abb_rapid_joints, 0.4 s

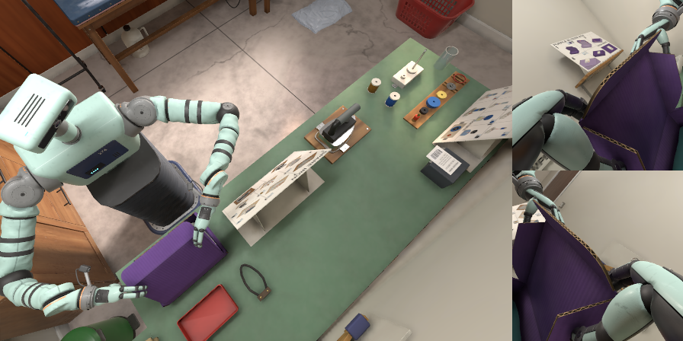R joints 55 56 -22 108 93 -52 15, 582 -119 217, 29 50 -82, 59 58 56, 47, tips 13 10 104, 18 70 105, 3 69 105. L joints 62 67 -38 109 95 -37 15, 580 121 217, 28 -49 -82, -60 58 -56, 51, tips 13 -6 104, 17 -70 105, 3 -70 105. Torso joints 180. Base. Camera 804 227 1078, -31 20 -93, 64 77 -5
T_ROB_R: MoveAbsJ [54.5,55.8,-22.2,107.6,93.5,-52.0,15.4], vmax, fine, tool0;
T_ROB_R: g_MoveTo 46.6;
T_ROB_R: Set_thumb [13.1,10.3,104.5];
T_ROB_R: Set_index [17.6,69.5,105.2];
T_ROB_R: Set_middle [3.2,69.5,105.5];
T_ROB_L: MoveAbsJ [62.3,67.4,-37.6,108.8,95.2,-36.7,15.1], vmax, fine, tool0;
T_ROB_L: g_MoveTo 51.2;
T_ROB_L: Set_thumb [13.0,-5.9,104.3];
T_ROB_L: Set_index [17.4,-69.6,105.1];
T_ROB_L: Set_middle [3.5,-69.7,104.8];
Set_torso [179.9];
Set_base [0.0,0.0,0.0];

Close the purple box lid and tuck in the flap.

T_ROB_R: MoveAbsJ [43.1,51.2,-15.0,108.3,109.8,-48.1,-9.8], vmax, fine, tool0;
T_ROB_R: g_MoveTo 45.0;
T_ROB_R: Set_thumb [15.7,12.1,104.6];
T_ROB_R: Set_index [17.6,70.1,105.2];
T_ROB_R: Set_middle [3.2,69.6,105.7];
T_ROB_L: MoveAbsJ [47.4,62.5,-26.5,109.7,116.4,-34.1,-16.7], vmax, fine, tool0;
T_ROB_L: g_MoveTo 48.1;
T_ROB_L: Set_thumb [15.8,-8.5,104.4];
T_ROB_L: Set_index [17.3,-69.8,105.1];
T_ROB_L: Set_middle [3.5,-69.8,104.8];
Set_base [-0.2,0.0,0.0];
